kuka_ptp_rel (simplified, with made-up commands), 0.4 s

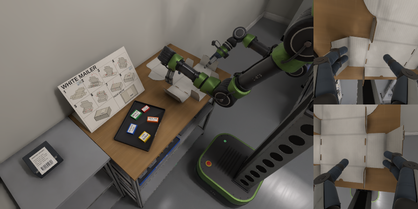R joints 0 -10 112 48 -82 78, 482 -119 104, 43 14 -89, 10 -99 -10, 82, tips 0 -50 146, 12 50 147, -12 48 147. L joints 1 17 84 46 -96 99, 570 136 102, -1 -10 -100, 5 -99 10, 84, tips 0 51 146, 12 -50 147, -12 -50 147. Torso joints 751. Base. Camera 93 851 929, 40 -46 -79, -75 -66 1

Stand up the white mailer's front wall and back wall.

R: PTP_REL {A1 -6.76, A2 -12.34, A3 2.06, A4 2.98, A5 24.97, A6 -15.30}
R: GRIP(48.0)
R: SET_thumb({thumb_x 0.0, thumb_y 14.7, thumb_z 0.1})
R: SET_index({index_x 0.0, index_y -13.9, index_z 0.0})
R: SET_middle({middle_x 0.0, middle_y -14.2, middle_z 0.1})
L: PTP_REL {A1 -2.65, A2 9.55, A3 -14.60, A4 -3.11, A5 0.34, A6 -0.76}
L: GRIP(51.1)
L: SET_thumb({thumb_x 0.0, thumb_y -13.8, thumb_z 0.0})
L: SET_index({index_x 0.0, index_y 14.0, index_z 0.0})
L: SET_middle({middle_x 0.0, middle_y 13.5, middle_z 0.0})
